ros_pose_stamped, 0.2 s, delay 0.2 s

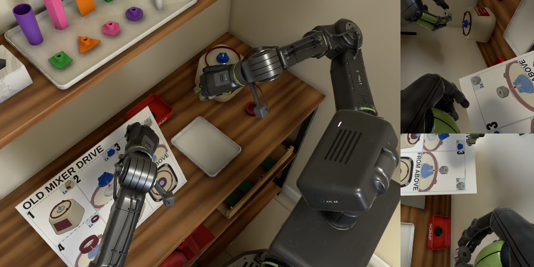R 453 -169 295, 34 -32 -88, 70 72 1, 17, tips 15 30 124, 23 62 125, 6 61 125, -10 43 56, -22 42 51. L 513 93 294, 69 5 -72, -8 100 0, 30, tips 15 -15 124, 15 -78 126, 7 -43 74, -10 -40 66, -21 -39 60. Base. Camera 75 409 1144, 32 -45 -84, -80 -60 1
right_pose: {position: {x: 0.4526, y: -0.1689, z: 0.2951}, orientation: {x: 0.365, y: 0.899, z: -0.087, w: 0.225}}
right_gripper: {position: 0.0168}
right_thumb: {thumb_x: 0.0147, thumb_y: 0.0298, thumb_z: 0.1241}
right_index: {index_x: 0.0234, index_y: 0.0620, index_z: 0.1252}
right_middle: {middle_x: 0.0064, middle_y: 0.0613, middle_z: 0.1251}
right_ring: {ring_x: -0.0098, ring_y: 0.0427, ring_z: 0.0564}
right_little: {little_x: -0.0219, little_y: 0.0417, little_z: 0.0513}
left_pose: {position: {x: 0.5127, y: 0.0928, z: 0.2940}, orientation: {x: -0.038, y: 0.928, z: 0.014, w: 0.371}}
left_gripper: {position: 0.0305}
left_thumb: {thumb_x: 0.0149, thumb_y: -0.0152, thumb_z: 0.1240}
left_index: {index_x: 0.0146, index_y: -0.0781, index_z: 0.1255}
left_middle: {middle_x: 0.0067, middle_y: -0.0432, middle_z: 0.0739}
left_ring: {ring_x: -0.0097, ring_y: -0.0405, ring_z: 0.0664}
left_little: {little_x: -0.0215, little_y: -0.0393, little_z: 0.0598}
base: {forward: 0.0000, left: 0.0000, turn_left: 0.000}

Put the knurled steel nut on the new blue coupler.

right_pose: {position: {x: 0.5005, y: -0.2640, z: 0.2469}, orientation: {x: 0.346, y: 0.925, z: -0.049, w: 0.147}}
right_gripper: {position: 0.0014}
right_thumb: {thumb_x: 0.0159, thumb_y: 0.0447, thumb_z: 0.1201}
right_index: {index_x: 0.0222, index_y: 0.0534, index_z: 0.1227}
right_middle: {middle_x: 0.0064, middle_y: 0.0548, middle_z: 0.1226}
right_ring: {ring_x: -0.0099, ring_y: 0.0428, ring_z: 0.0562}
right_little: {little_x: -0.0214, little_y: 0.0413, little_z: 0.0519}
left_pose: {position: {x: 0.5122, y: 0.0934, z: 0.2942}, orientation: {x: -0.038, y: 0.928, z: 0.014, w: 0.371}}
left_gripper: {position: 0.0304}
left_index: {index_x: 0.0146, index_y: -0.0781, index_z: 0.1256}
left_middle: {middle_x: 0.0067, middle_y: -0.0432, middle_z: 0.0740}
left_ring: {ring_x: -0.0097, ring_y: -0.0406, ring_z: 0.0664}
left_little: {little_x: -0.0213, little_y: -0.0391, little_z: 0.0592}
base: {forward: -0.0001, left: 0.0001, turn_left: 0.000}
